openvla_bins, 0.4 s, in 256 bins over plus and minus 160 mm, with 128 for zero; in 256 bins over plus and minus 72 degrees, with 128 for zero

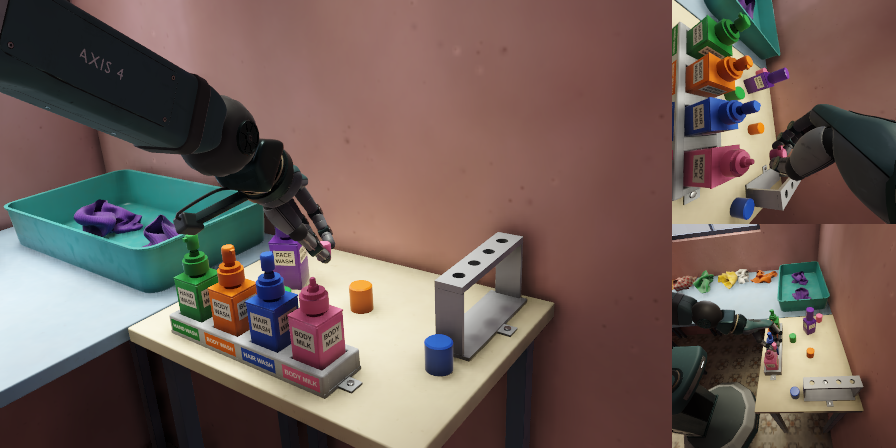R -19 29 773, 52 76 40, -1 -46 89, 10, tips 14 33 124, 23 57 126, 6 59 124. Base. Camera 1269, -7 -93 -35

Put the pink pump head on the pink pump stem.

118 139 116 127 128 129 0 128 126 129 128 129 128 128 128 128 128 128 128
